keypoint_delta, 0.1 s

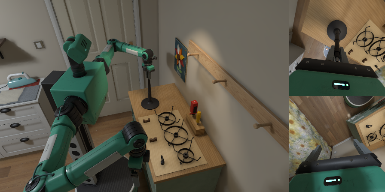R -62 722 445, 0 100 -1, 15 1 99, 110. L -17 900 1406, -1 100 -1, 59 0 -81, 18. Base. Camera 1195, -4 62 79, 100 6 0

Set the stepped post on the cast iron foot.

R500500500500500500500500500 L501499500480500504517500498 B500500500
